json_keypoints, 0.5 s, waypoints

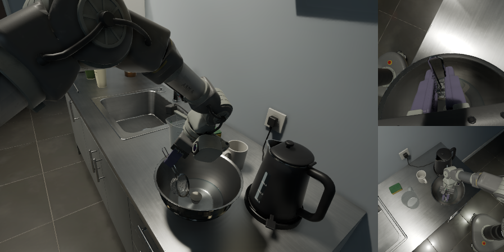R 592 -170 150, 8 47 -88, 99 -17 0, 17. Camera 82 -282 566, 86 11 -49, 17 -98 6
{"arm": {"points": [582.7, -226.0, 255.6, 573.9, -166.4, 150.2, 610.2, -172.7, 150.1]}}

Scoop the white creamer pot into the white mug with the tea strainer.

{"arm": {"points": [581.3, -230.0, 242.2, 581.2, -171.9, 136.8, 600.9, -175.4, 136.7]}}
